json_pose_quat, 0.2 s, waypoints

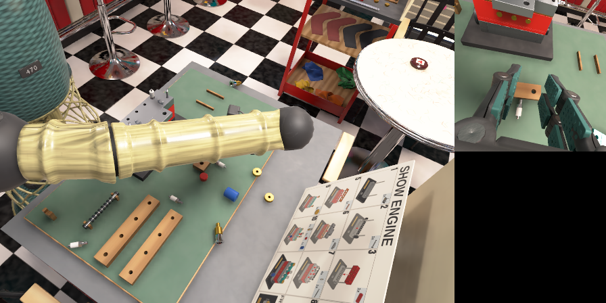R 729 143 129, -70 6 -71, 7 100 1, 37. Base. Camera 970 -282 724, -27 54 -80, 82 56 10
{"arm": {"position": [0.729, 0.143, 0.129], "rotation": [0.379, -0.031, -0.925, -0.018], "gripper": 0.037}, "base": [0.000, 0.000, 0.000]}

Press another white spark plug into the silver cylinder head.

{"arm": {"position": [0.742, 0.145, 0.091], "rotation": [0.415, -0.032, -0.909, -0.017]}}
